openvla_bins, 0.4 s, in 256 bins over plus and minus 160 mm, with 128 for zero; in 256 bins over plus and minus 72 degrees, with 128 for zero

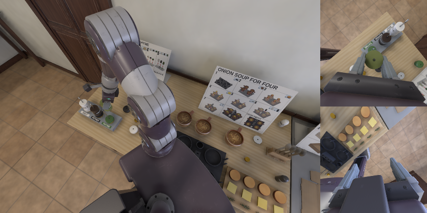R 436 404 363, 1 51 86, 57 70 -42, 94. L -281 -18 707, -41 53 74, -22 -85 48, 45. Base. Head 55 60. Camera 1690, 0 -50 -87

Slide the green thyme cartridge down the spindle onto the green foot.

128 128 128 128 128 128 255 120 129 127 128 128 128 91 128 128 128 128 128
